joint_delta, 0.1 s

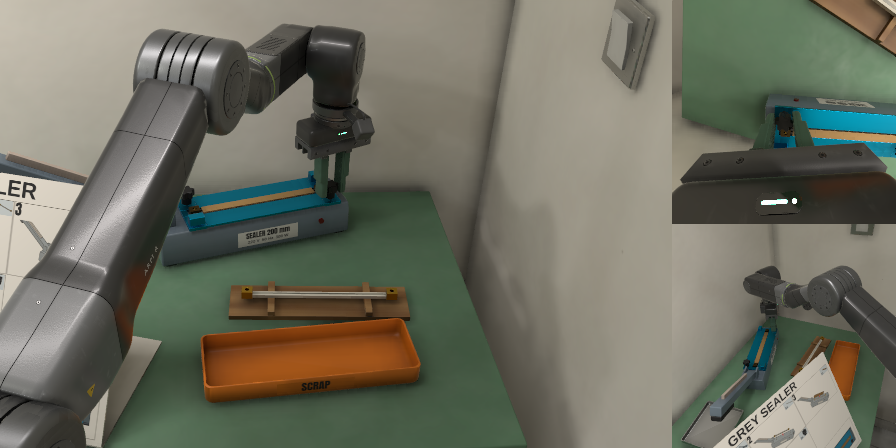R joints -6 76 21 0 83 -49, 821 19 87, 0 0 -100, -83 56 0, 24. Torso joints 470. Base. Camera -238 -389 780, 78 29 -56, 38 -92 5

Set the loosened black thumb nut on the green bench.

R499500499500501230476 B500500500
